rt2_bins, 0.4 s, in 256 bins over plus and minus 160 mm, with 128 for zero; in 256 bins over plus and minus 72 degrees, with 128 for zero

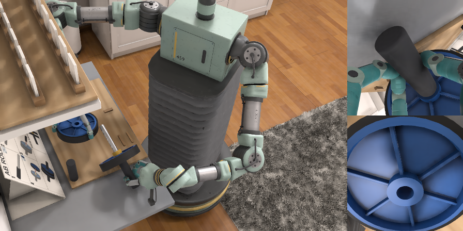R 483 -305 858, 15 13 -98, -24 -96 -16, 142, tips 0 -85 144, 74 42 144, -74 41 144. L 519 -29 787, -4 -77 -63, 96 -21 19, 21, tips 0 28 147, 6 -12 141, -4 -13 140. Base. Camera 1140 375 2026, -59 -25 -76, -48 87 8

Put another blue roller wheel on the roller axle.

0 125 121 165 139 110 147 6 128 128 128 128 128 128 128 128 128 128 128 128 128 128 128 245 128 128 128 128 128 128 128 128 128 128 128 128
